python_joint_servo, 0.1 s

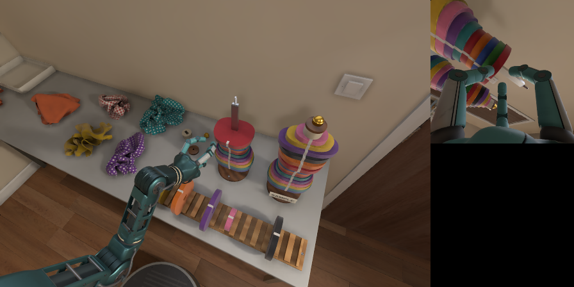R joints 16 15 116 -8 -85 -4, 618 -177 1099, 94 -32 -8, 13 12 98, 31, tips 0 -26 151, 20 11 150, -20 12 150. Torso joints 732. Base. Camera 246 -358 1692, 53 22 -82, 30 -95 -6
arm.servo_j([0.277, 0.255, 2.019, -0.138, -1.483, -0.070])
arm.gripper.move(0.031)
arm.move_thumb(0.000, -0.026, 0.151)
arm.move_index(0.020, 0.011, 0.150)
arm.move_middle(-0.020, 0.012, 0.150)
torso.move(0.732)
base.move(0.000, 0.000, 0.000)

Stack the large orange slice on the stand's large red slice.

arm.servo_j([0.240, 0.212, 2.047, -0.207, -1.500, -0.196])
arm.gripper.move(0.043)
arm.move_thumb(0.000, -0.029, 0.153)
arm.move_index(0.026, 0.015, 0.152)
arm.move_middle(-0.026, 0.015, 0.152)
